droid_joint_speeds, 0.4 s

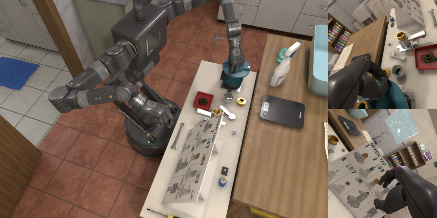R joints 110 106 -91 136 69 -51 9, 385 -392 1072, 42 -20 -88, 86 41 32, 35, tips 15 22 125, 24 72 126, 6 72 125, -10 40 66, -21 39 60. L joints 109 52 -110 108 90 -44 12, 486 151 973, 0 1 -100, -69 72 1, 5, tips 16 -36 124, 24 -57 126, 6 -56 125, -10 -42 59, -22 -40 53. Torso joints 283. Base. Camera 708 -831 1976, -33 46 -82, 85 53 -4

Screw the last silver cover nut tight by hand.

[-0.02, 0.00, -0.03, 0.00, -0.04, 0.03, 0.01, 0.63, 0.000, 0.000, 0.000, 0.000, 0.000, 0.000, 0.000, 0.000, 0.000, 0.000, 0.000, 0.000, 0.000, 0.000, 0.000, -0.71, -0.23, 0.90, -0.73, 0.89, -0.96, -2.22, 1.00, -0.005, 0.003, 0.000, -0.002, 0.004, 0.000, 0.000, 0.000, 0.000, 0.000, -0.002, -0.004, 0.001, -0.003, -0.005, 0.010, 0.000, 0.000, 0.000]
